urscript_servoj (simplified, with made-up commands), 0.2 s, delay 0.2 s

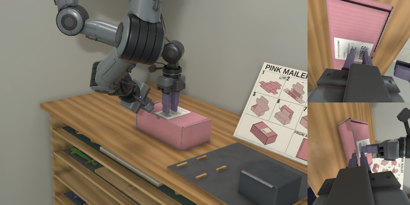R joints -26 22 -64 94 47 -6 -69, 211 -42 141, 79 24 -56, 58 -1 82, 13. L joints 3 -1 -46 78 -10 -81 -36, 317 -41 107, 0 0 -100, -100 2 0, 28. Torso joints 698. Base. Camera -646 -1022 603, 63 70 -33, 75 -66 4
right: servoj([-0.4463, 0.3869, -1.1135, 1.6488, 0.8269, -0.1105, -1.2002])
right: rq_move(219)
left: servoj([0.0558, -0.0165, -0.8030, 1.3606, -0.1677, -1.4069, -0.6250])
left: rq_move(180)
set_torso([0.698])
set_base([0.000, 0.000, 0.0000])

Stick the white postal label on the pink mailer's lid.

right: servoj([-0.5303, 0.4103, -1.1524, 1.7219, 0.9027, -0.0626, -1.2542])
right: rq_move(38)
left: servoj([0.0676, -0.0203, -0.8143, 1.2997, -0.1623, -1.3560, -0.6209])
set_base([0.000, 0.000, 0.0002])
